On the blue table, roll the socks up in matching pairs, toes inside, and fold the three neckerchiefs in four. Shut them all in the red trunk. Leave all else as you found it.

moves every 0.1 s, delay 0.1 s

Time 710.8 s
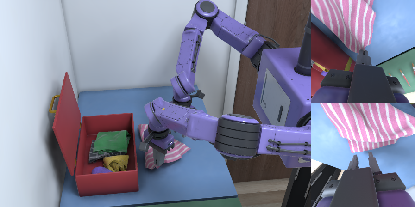C535 R523710500500600501427499568032e547618571 L500709462500600500574500432003e544624397

hold
hold
hold
R500504497
R500508495
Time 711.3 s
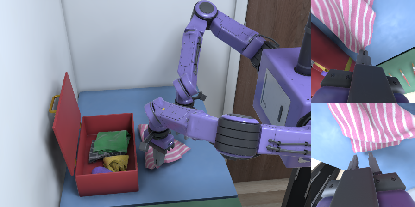C535 R524710499500600501426499567032e546618571 L500709462500600500574500432003e544624397

R501512493
R501513493
R502514492e492508493
R502514492
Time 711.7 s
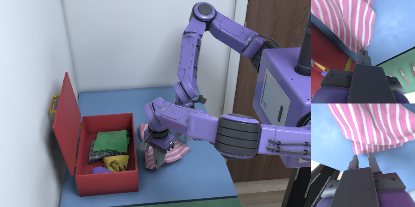C535 R524714497500600501426499568032e544619568 L500709462500600500574500432003e544624397

R502513492
R501513493
R501513495
R501513497
